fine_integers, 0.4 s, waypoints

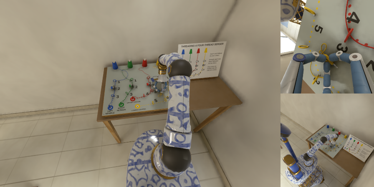R 513 -83 792, -48 4 -88, 87 -7 -48, 10, tips 0 -12 131, 12 6 133, -12 6 132. Base. Head -6 51. Camera 15 142 1426, 62 -7 -78, -11 -99 0
51347,-8251,79181,-20064,-18506,4724,977,0,-1176,13131,1223,632,13268,-1184,566,13178,0,0,0,-1133,8974

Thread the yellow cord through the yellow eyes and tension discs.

51359,-8239,78871,-20056,-18522,4712,719,0,-1170,13129,995,565,13134,-983,624,13114,-15,15,1,-1115,8973
